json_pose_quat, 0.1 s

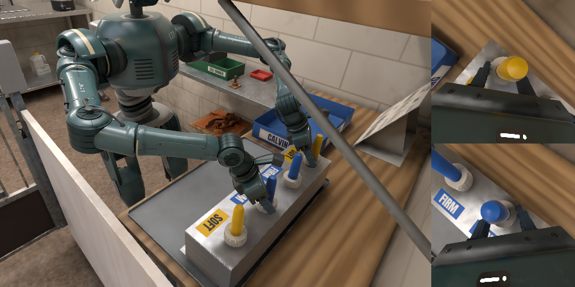R 628 -64 146, 36 41 -84, 76 -65 0, 53. L 630 207 142, 48 25 -84, 46 -89 0, 53. Base. Camera 844 -551 690, -52 62 -58, 75 66 5
{"right": {"position": [0.628, -0.064, 0.146], "rotation": [0.118, -0.870, -0.404, -0.259], "gripper": 0.053}, "left": {"position": [0.630, 0.207, 0.142], "rotation": [0.067, -0.931, -0.228, -0.277], "gripper": 0.053}, "base": [0.000, 0.000, 0.000]}

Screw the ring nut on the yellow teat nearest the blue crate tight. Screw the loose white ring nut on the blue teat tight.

{"right": {"position": [0.627, -0.063, 0.146], "rotation": [0.077, -0.924, -0.260, -0.271], "gripper": 0.048}, "left": {"position": [0.632, 0.209, 0.142], "rotation": [0.024, -0.956, -0.074, -0.285], "gripper": 0.048}}
